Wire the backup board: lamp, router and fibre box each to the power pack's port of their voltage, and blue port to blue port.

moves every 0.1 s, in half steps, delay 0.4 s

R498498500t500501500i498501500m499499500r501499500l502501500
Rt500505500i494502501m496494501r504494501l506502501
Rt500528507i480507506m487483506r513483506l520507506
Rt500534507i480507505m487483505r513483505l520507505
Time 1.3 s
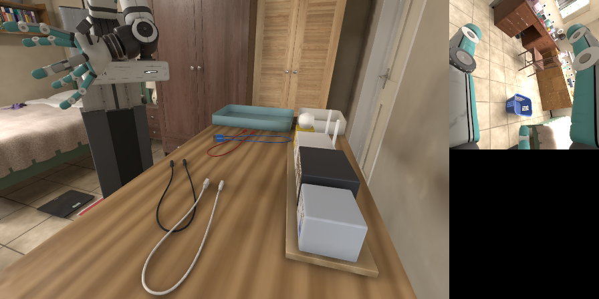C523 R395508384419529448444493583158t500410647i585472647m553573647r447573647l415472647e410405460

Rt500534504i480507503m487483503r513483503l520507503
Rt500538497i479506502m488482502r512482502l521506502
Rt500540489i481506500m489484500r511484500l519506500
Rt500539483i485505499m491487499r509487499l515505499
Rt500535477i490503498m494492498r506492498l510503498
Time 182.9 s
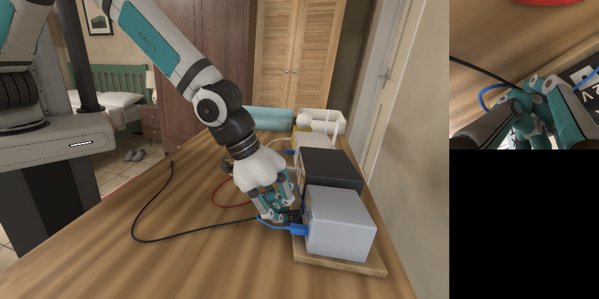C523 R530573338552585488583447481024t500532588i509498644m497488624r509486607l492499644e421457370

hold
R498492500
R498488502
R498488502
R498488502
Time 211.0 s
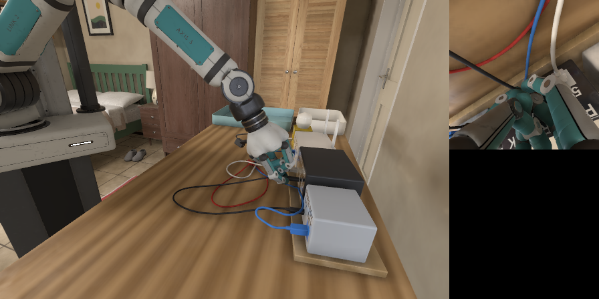C523 R539571369551585488583447481024t500532589i508496644m497488624r509486607l491496644e425457384

hold
Ri503499499l498499499
Ri508497500l492497500
Ri508497500l492497500
Ri508497500l492498500
Ri504499502l495498503
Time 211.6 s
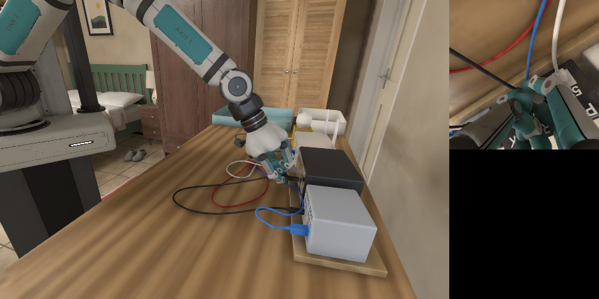C523 R539571369551585488583447481024t500532588i508498644m497488624r509487607l492498643e424457384

Ri500500502l499499503
Ri498500502l502500502
Ri498500502l503501501
hold
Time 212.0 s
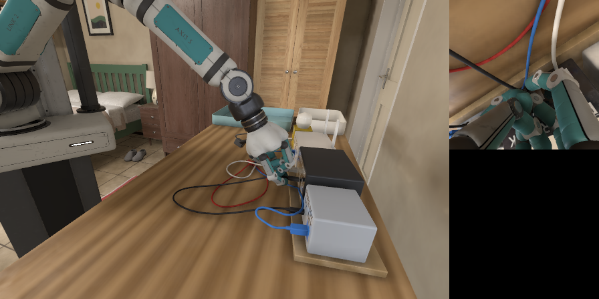C523 R539570369552585488583447481024t500532589i516495643m497488624r509486607l484495643e424457384

hold
hold
R488478501
R476458500
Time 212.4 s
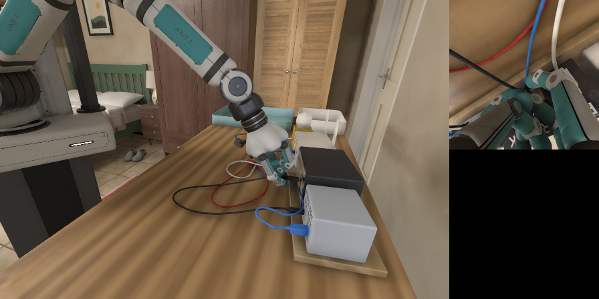C523 R539570369552585488583447481024t500532588i516495646m497488624r509486607l483495646e424457384

R463436496500500504500
R454424485501500508500
R448420465503500514500
R446426445504500518500
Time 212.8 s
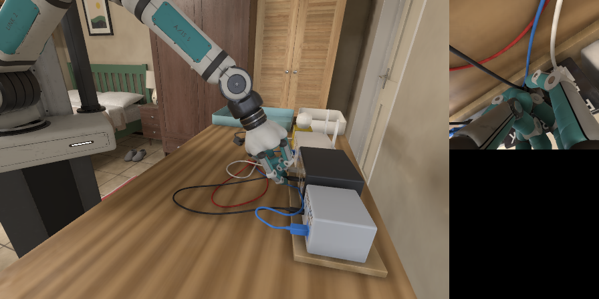C523 R538568369552585488583447481024t500532589i516495647m497488624r509486607l484495646e423456384

R452442425506500521500
R458464410506500523500
R468492401504500524500
R478516402504500524500
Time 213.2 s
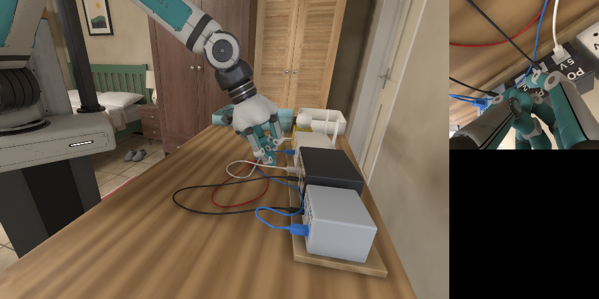C523 R528553364546588489586453480024t500532589i516495647m497488624r509486607l484495646e413447383

R489536415504500522500
R497546430504500516500
R503556447501500510500
R506560459
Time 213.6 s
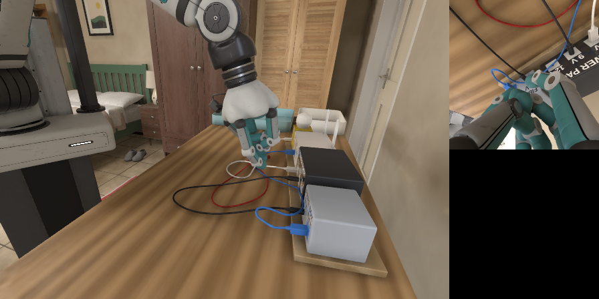C523 R520548345530595493593469479024t500532588i516495647m497488624r509486607l484495646e410446376

R509560473
R510554483
R511544489
R503534494
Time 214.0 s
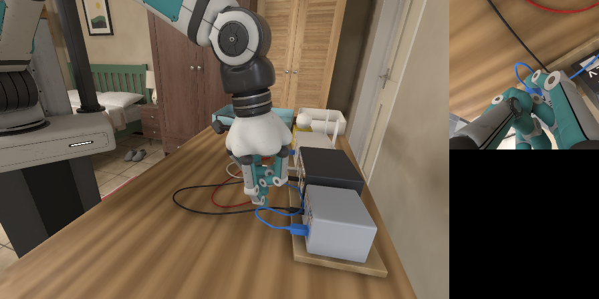C523 R520559331520598496596480479025t500532589i516495647m497488624r509486607l484495646e419455368

R484520500
R464512504
R450506503
R446506504
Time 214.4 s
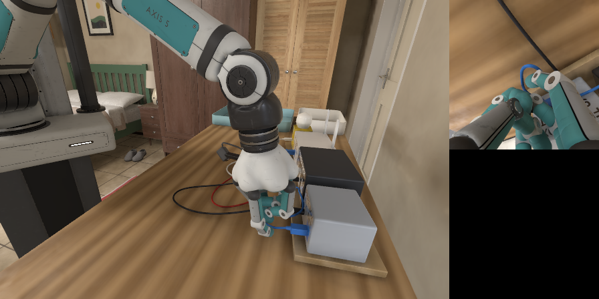C523 R522570327520598495596480479024t500532588i516495647m497488624r509487607l484495646e425462364

R446504504
R444504506
R446504506i499490501
R458500504
